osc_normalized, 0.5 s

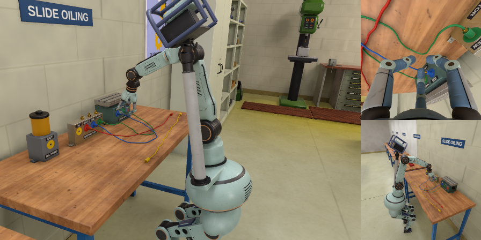R 481 25 119, 33 -6 -94, 94 17 31, 26, tips 0 -21 147, 18 10 147, -18 11 147. Base. Camera -528 1111 575, 48 -82 -32, -85 -52 5

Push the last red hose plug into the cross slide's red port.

[-0.059, -0.738, -0.035, 0.032, 0.110, -0.357, 0.62, 0.000, 0.000, 0.000, 0.000, 0.000, 0.000, 0.000, 0.000, 0.000, 0.000, 0.000, 0.000]
